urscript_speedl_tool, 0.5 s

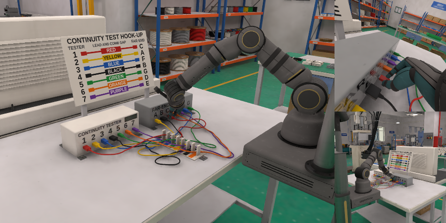R 39 486 1168, -33 89 31, 68 -1 73, 3, tips 14 28 105, 13 49 105, 6 38 53. Base. Camera 525, 1 37 93, 100 -3 0

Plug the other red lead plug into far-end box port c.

speedl(in_tool([0.003, 0.000, 0.000, -0.01, 0.02, 0.01]), a=5)
rq_move(255)
set_thumb([0.000, 0.009, -0.004])
set_index([0.003, -0.009, -0.004])
set_middle([0.000, 0.000, 0.000])
set_base([0.000, 0.000, 0.000])
